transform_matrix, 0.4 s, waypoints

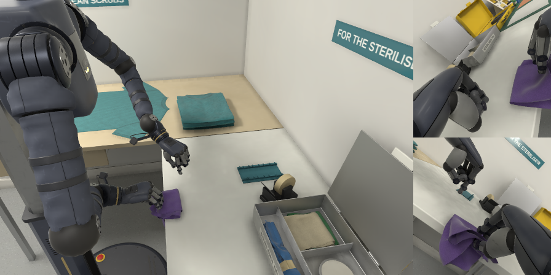R 256 -94 889, 56 1 -83, 83 1 56, 1, tips 15 34 125, 22 51 126, 4 50 126, -13 47 122, -28 49 109. L 358 0 922, 20 -28 -94, -53 77 -34, 0, tips 21 -45 81, 17 -48 125, 6 -44 74, -10 -40 67, -22 -39 60. Base. Camera 236 -794 1611, 23 80 -56, 96 -28 -1
right matrix: -0.011 0.828 0.560 0.256 1.000 0.009 0.007 -0.094 0.000 0.560 -0.829 0.889; gripper: 0.001; thumb: 0.015 0.034 0.125; index: 0.022 0.051 0.126; middle: 0.004 0.050 0.126; ring: -0.013 0.047 0.122; little: -0.028 0.049 0.109
left matrix: -0.823 -0.533 0.195 0.358 -0.568 0.774 -0.280 0.000 -0.002 -0.341 -0.940 0.922; gripper: 0.000; thumb: 0.021 -0.045 0.081; index: 0.017 -0.048 0.125; middle: 0.006 -0.044 0.074; ring: -0.010 -0.040 0.067; little: -0.022 -0.039 0.060
base: 0.000 0.000 0.000

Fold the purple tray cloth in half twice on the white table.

right matrix: 0.006 0.821 0.572 0.253 1.000 -0.006 -0.002 -0.094 0.002 0.572 -0.821 0.884; gripper: 0.000; thumb: 0.016 0.047 0.121; index: 0.021 0.043 0.123; middle: 0.004 0.045 0.124; little: -0.028 0.050 0.109
left matrix: -0.836 -0.515 0.189 0.329 -0.549 0.786 -0.284 -0.033 -0.002 -0.341 -0.940 0.915; middle: 0.006 -0.044 0.075
